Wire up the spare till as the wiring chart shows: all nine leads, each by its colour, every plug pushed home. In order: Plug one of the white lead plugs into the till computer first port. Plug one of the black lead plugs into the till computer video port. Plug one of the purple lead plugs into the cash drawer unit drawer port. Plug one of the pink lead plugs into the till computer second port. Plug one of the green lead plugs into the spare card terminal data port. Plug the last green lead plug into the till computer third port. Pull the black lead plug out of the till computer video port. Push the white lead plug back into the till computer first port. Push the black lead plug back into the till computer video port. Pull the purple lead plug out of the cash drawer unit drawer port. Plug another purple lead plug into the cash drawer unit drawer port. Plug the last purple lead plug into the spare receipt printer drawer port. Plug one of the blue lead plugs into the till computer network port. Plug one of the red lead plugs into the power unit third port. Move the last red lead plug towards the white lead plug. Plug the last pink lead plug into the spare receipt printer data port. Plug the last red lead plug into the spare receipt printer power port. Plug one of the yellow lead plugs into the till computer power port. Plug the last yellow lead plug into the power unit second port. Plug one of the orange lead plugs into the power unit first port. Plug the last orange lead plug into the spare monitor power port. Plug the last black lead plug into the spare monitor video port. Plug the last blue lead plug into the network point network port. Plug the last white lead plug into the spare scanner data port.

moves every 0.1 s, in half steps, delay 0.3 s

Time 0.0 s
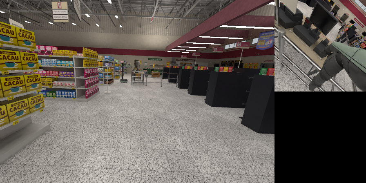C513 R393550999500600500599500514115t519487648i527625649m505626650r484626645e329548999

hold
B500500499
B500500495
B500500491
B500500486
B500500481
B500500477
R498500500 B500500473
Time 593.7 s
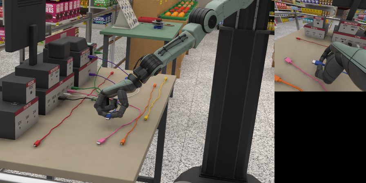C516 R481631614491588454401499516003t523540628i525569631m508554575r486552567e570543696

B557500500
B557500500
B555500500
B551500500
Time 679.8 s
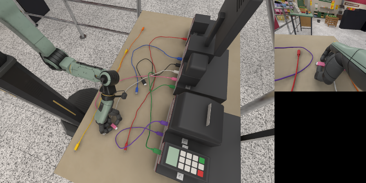C562 R465669288532588465429498430012t522534629i523578630m508553590r486548580e389629369

hold
R496512502
Ri499500501
hold
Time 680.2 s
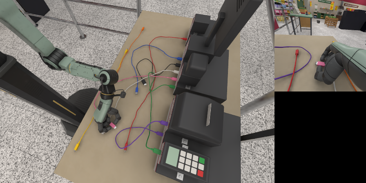C562 R463669289532588464429497430012t522534629i524578630m508553590r486548580e387629370

hold
hold
R494506504i499501500m499499500
R489506509t498500501
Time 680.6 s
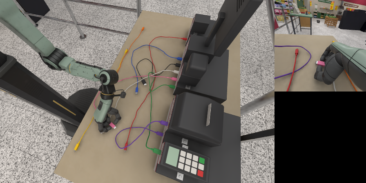C562 R463670289532588465429498430012t523535628i523578631m508553590r486548580e387629370

hold
hold
hold
R498508502t498501501i500498500
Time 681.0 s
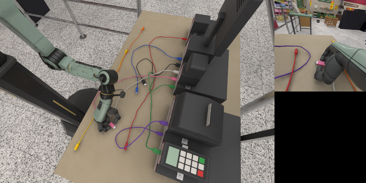C562 R462670290532588465428498430011t523535628i523578631m508552590r486548580e386630371

R498508502500498502500t499504500i501495500
hold
Ri501494500
Ri501494499
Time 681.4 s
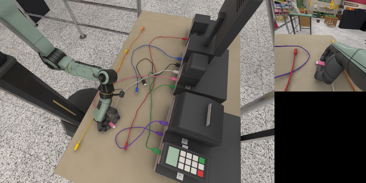C562 R462670290532588465428498430010t523536629i523578631m507552590r486548580e386630371

Ri500494500
Rt499501499i500496498m501501499
R498508500t500511495i502488493m501500497r500500497
Rt501519491i504481488m500500496r500500496
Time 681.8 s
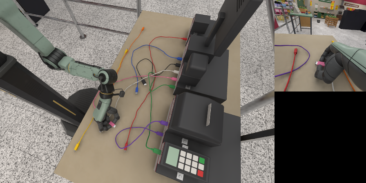C562 R462670291532588465429498430004t523538628i524571631m507552590r486548580e386630371

R498500502t502521490i504480488m500500496
R500480502500500500500m500500496r500500497
R506452504i504479487m500500496r500500497
R517428507500492498500t501516492i503482490m500500496r500500497
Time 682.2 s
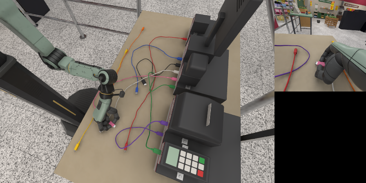C562 R462670290531588465429497430003t523539628i525570631m508552587r486549577e386630371

R531418510500486498500t500513494i502486492m500500496r500501497
R545416515500484498500t501515493i503484491m500500496r500501497
R559420520500482500500t502518492i504482489m500500496r500501497
R570430523500482500500t502520490i504480487m500500497r500501497
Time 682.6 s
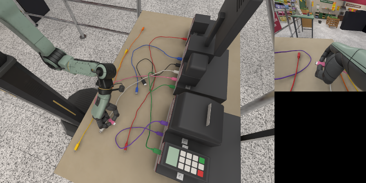C562 R465658292533588467432498427003t523540628i524570631m508552582r486549573e387629371

R578440523500482498500t502518491i504482489m500501497r500501497
R586450522500482498500t501513494i503485492r500501497
R592462520500482498500t500509496i502489494m500501498r500501498
R595474516500482498500m500501499r500502499
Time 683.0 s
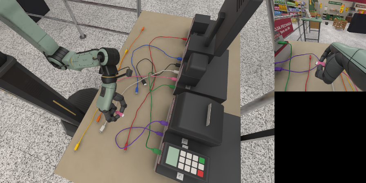C562 R479641297538588471442498418003t523540628i525570632m508553577r486550569e396626369

R597486509500482496500t501512494i503487492r500501500
R596502503500484496500t501514493i502484491
R588514496500488498500t501516492i502482489m500500501
R570522491500492498500t502518491i504481488
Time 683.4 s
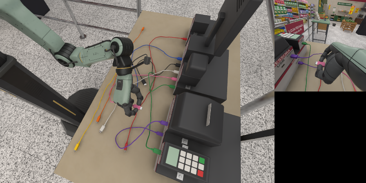C562 R500633301542588476454498411003t523540628i525570632m508554575r486552567e409620368

R549522491t503521489i505479486
R524512494500500498500t502521489
R504502498
Rt502518491i504481488
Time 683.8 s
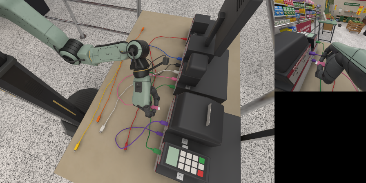C562 R518637300544587480461498408003t523540628i524570631m508554576r486552567e420612365

Rt501514493i503485491m500500499r500500499
Rt501510496i502489494m500501498r500501499
Rt501509496m500500499
R500502498
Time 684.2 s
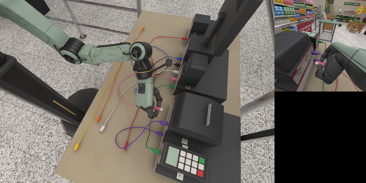C562 R520637300545587480461499408003t523540628i524570631m508554576r486552567e422610365

Rr500499501
hold
hold
R467502510500494500500
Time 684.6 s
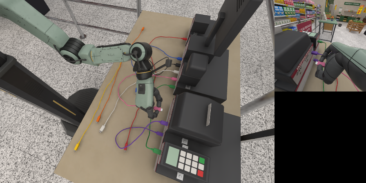C562 R520638300545587480461499408004t523540628i524570631m508554575r486553566e422611365

R433502519500486500500
R419516520500478500500t501511495i502488493m500500501
R419532518500470502500t501513494i503486492
R425550515500466502500t502516493i504484491
R431558513500466502500t502518491i504482489
